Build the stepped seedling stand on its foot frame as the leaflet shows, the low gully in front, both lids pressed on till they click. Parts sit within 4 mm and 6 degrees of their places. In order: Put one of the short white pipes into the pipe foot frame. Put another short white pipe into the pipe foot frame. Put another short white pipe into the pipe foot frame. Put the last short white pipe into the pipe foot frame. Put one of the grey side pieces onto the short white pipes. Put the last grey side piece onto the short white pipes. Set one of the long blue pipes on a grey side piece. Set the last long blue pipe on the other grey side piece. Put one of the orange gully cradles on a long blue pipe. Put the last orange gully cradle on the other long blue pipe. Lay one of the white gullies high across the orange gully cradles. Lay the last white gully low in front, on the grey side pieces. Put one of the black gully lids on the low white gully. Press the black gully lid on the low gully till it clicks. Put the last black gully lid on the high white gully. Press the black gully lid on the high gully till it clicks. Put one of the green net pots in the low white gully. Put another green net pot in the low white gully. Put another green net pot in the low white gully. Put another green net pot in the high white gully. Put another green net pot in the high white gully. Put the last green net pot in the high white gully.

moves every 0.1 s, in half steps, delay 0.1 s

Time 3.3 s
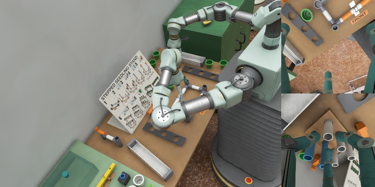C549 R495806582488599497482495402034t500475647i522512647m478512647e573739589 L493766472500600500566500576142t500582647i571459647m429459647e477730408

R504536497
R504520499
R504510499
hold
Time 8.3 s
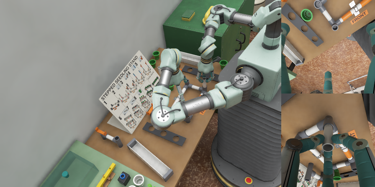C549 R535804520491600498496497400016t500484646i514508646m486508646e569741585 L493766473500600500566500575142t500582647i571459647m429459647e477730409

hold
R502506500t500514493i483491490m516488489
hold
hold
hold
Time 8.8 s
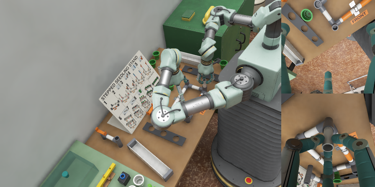C549 R535807519491600498496497400016t500484646i514508646m486507646e569743584 L493766472500600500566500575142t500582647i571459647m429459647e477730409

Rt500507497i491495496m509494496 L488502502500480500500t500492500i493504500m507504500
Rt500501500i500500501m501500500 L473504505500456500500t500488500i489506500m511506500
R502498500t500498500i501501500m499501500 L455508507500432500500t500489500i490506500m510506500
R502496500t500497500i502501500m498501500 L445512509500418500500t500491500i491505500m509505500
R502478502t500496499i503502499m497501499 L438514508500408500500t500494500i490506500m510506500
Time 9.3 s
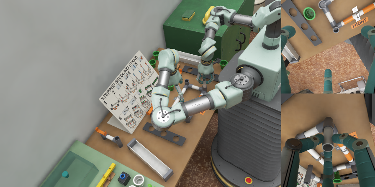C549 R535807519491600498496497400019t500482647i515508647m485508647e569743584 L489766473500600500550500586126t500571647i561465647m439465647e477731408

R501456504500498500500t500494500i506504500m494503500 L434514509500402502500t500495500i490506500m510506500
R497434517500496500500 L433514509498398502500t500495500i491506500m509505500
R493422534502490500500m496503500 L433516509498398502500t500493500i490506500m510506500
R484424562502484498500 L433518511498398500500t500492500i490506500m510506500
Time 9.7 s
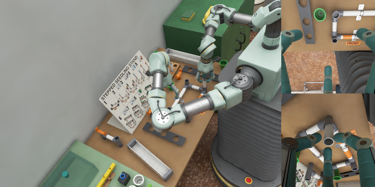C549 R535802520491600498497497400030t500476646i520511646m480511646e569739585 L478769474500600500499500600105t500564647i551471647m449471647e477734408

R476432584502478498500 L431518512500398500500t500492500i490505500m510506500
R470446606502474498500 L431518512500398502500t500492500i490506500m510506500e495504513
R466460617504470497500 L431520510500398502500t500492500i490506500m510506500e495504517
R464472626504468497500 L431522510500398502500t500491500i489506500m511506500e495500515
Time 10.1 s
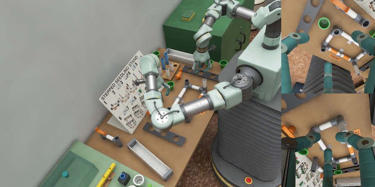C549 R531791532493600498507498400033t500475647i521512647m479512646e575729591 L466773476501600500444500583082t500555647i540477647m460477647e476736411

R462482628504466497500 L433522509500398502500t500491500i490506500m510506500
R461492630504466497500 L436526509500404502500t500489500i495503500m505503500
R461496630504466497500 L440526508498410502500t500488500i496502500m504502500e493510526
R463500630504466497500 L453532507500428500500t500487500e496514519
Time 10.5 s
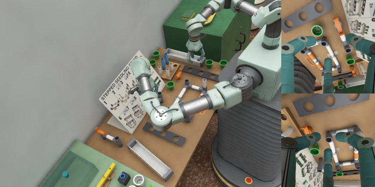C549 R524788553495600498525500403033t500475647i521512647m478512646e583724596 L454777478500600500408500539057t500544647i529484647m471484647e475737413

R462504628504466497500 L466536505500446500500t500496499i492504498m507504498
R462508628504466497500 L482528502500468502500t500488495i482511492m518511492
R462512628502466498500 L492514500500484502500t500498500i501500500m499500500
R464514627502466498500 L500502500m495497502
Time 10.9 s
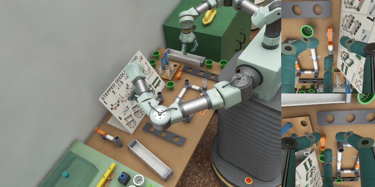C549 R517788574498600499543500410033t500475647i521512647m478512646e585722597 L447783479501600500400501505039t500533646i521488645m478487645e475739415

R466516625502468498500 Li510494504m490494504
R468516615504470497500
R471514600504474499500
R483508567502482500500
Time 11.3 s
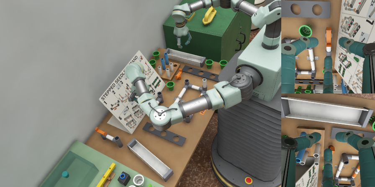C549 R511791594500600499559499419033t500475647i521512647m478512646e581724595 L447783479500600500400500502045t500531647i526485647m474485647e475740415

R493504534
hold
hold
hold
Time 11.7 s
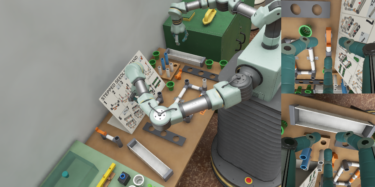C549 R508793603501600499565499424033t500475647i521512647m478512646e577725592 L447783479500600500400500502046t500531647i526485647m473485647e475740415

hold
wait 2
L504494501
hold
hold
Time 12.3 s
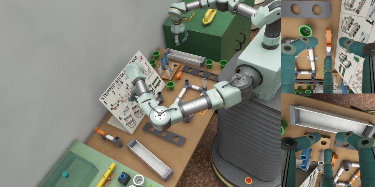C549 R508793603500600500565500424033t500475647i521512647m478512646e577725592 L447783479500600500400500502046t500531647i526485647m473485647e475740415

hold
L504496499
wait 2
B501504503
B502515511
B504530521
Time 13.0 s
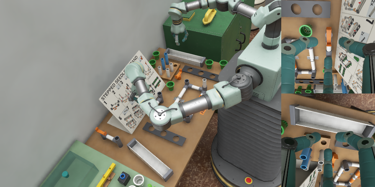C549 R507793603500600500565500424033t500475647i521512647m478512646e577725592 L447783478500600500400500502046t500531647i526485647m473485647e474740415

B505543531
B505550536
R497496490 B505551537
B505544532
